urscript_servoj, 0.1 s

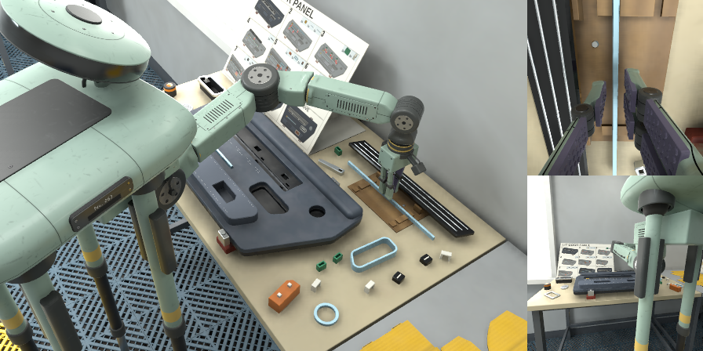R joints 0 102 94 76 77 89 34, 704 -372 868, 0 0 -100, -95 32 0, 18. Torso joints 618. Base. Camera -319 -746 1903, 57 45 -69, 62 -78 0
servoj([-0.0084, 1.7870, 1.6411, 1.3293, 1.3440, 1.5552, 0.5882])
rq_move(217)
set_torso([0.618])
set_base([0.000, 0.000, 0.0000])

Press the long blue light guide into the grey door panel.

servoj([-0.0124, 1.7727, 1.6520, 1.3416, 1.3554, 1.5388, 0.5824])
set_base([0.000, 0.000, 0.0001])
